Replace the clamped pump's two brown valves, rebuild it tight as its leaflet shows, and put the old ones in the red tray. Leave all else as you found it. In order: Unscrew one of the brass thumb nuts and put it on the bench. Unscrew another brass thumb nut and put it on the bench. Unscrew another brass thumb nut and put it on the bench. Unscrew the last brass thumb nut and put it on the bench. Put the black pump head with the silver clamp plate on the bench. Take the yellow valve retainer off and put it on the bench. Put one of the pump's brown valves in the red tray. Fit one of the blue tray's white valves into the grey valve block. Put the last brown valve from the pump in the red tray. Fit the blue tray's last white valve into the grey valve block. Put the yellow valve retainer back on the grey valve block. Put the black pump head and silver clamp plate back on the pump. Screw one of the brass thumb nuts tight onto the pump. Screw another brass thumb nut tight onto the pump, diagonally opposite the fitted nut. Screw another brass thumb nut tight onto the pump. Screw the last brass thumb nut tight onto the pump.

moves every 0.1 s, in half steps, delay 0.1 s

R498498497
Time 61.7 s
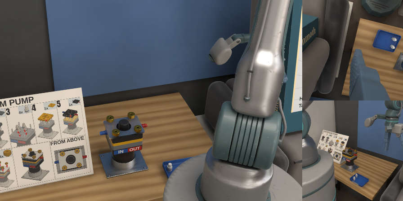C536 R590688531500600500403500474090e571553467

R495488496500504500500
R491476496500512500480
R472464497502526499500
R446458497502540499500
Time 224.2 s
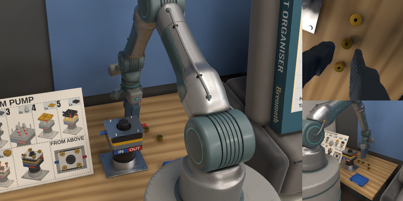C536 R492757569500600499461501592031e513612517

R501520497502510499500
hold
hold
hold
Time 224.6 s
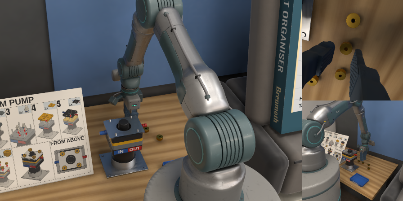C536 R492762569500600499468501595031e512617519

hold
hold
R500510500
R500524500
R499532498
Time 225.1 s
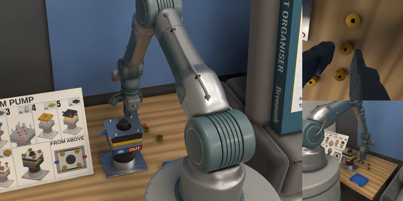C536 R492763569500600500467500595031e512617519

R501534497
R502530499
R503524498501500502488
R502512496
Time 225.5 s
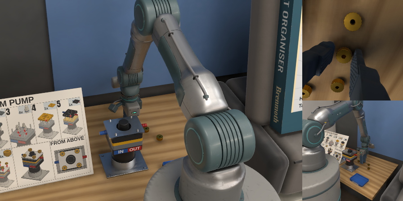C536 R492770569500600499467501595031e511624521

R503502493
hold
hold
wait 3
R501484497500498500500
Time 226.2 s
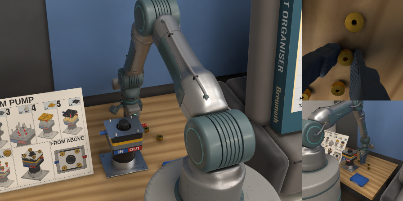C536 R492772568500600500467500595022e511625522

R501466497500494500500
R501444497500482500500
R502424499500470500500
R502402499500456500500
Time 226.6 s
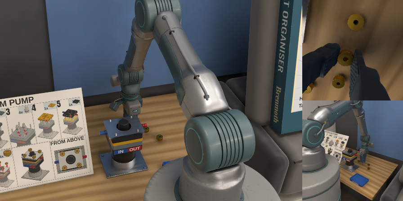C536 R492765568500600500462500592022e512619520

R502384496499446498500
R502376492499438498500
R503378486499430498500
R505388471497414499500
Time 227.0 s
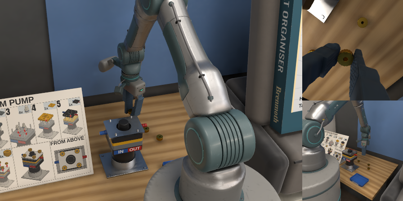C536 R492743568500600501430500571022e515602512

R508400452497400499500
R510424434497392499500
R510448423497388499500
R512472414497386499500
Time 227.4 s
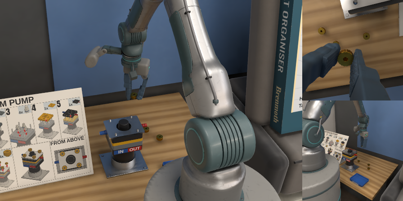C536 R493722559500600501400500508022e518586499

R513486409497386499500
R513496406497388499500
R512498404499388498500
R512502407499392498500
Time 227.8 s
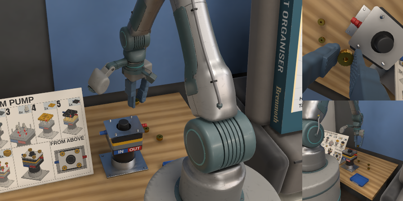C536 R496718541500600501428500430022e520576488

R512502414497398499500
R511504431497416499500
R510506449497436499500
R505512471499460498500
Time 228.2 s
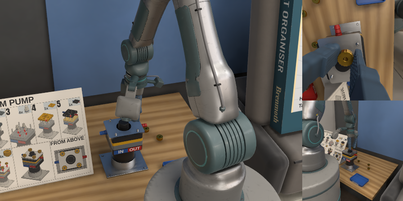C536 R498719523500600501494501400022e521571480

R503518486500478500500
R501524494500490500500
R502522496
R501512497
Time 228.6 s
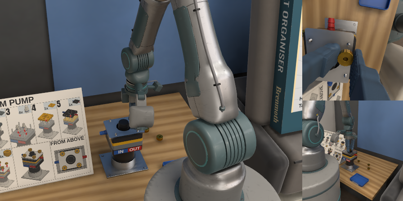C536 R498723519500600500515500401022e519572482

R501502497
hold
hold
R503498498
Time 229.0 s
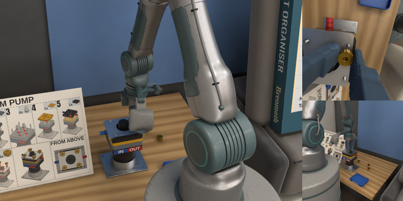C536 R498725519500600500516500401022e518574483

R507498500
R512500500
R513500501
R513500501
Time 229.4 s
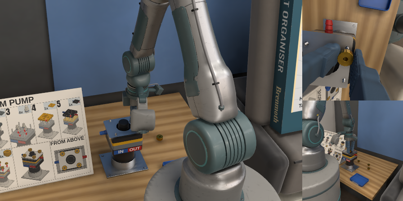C536 R499725519500600500516500401022e519574483

R510502501
R506506498
R503508498
R501508497
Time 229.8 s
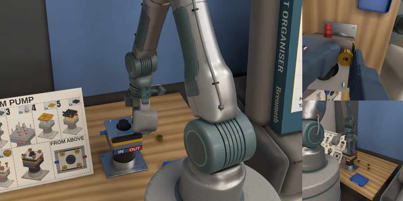C536 R501727520500600500515500401022e519574485

R501508497
R502496499
hold
hold
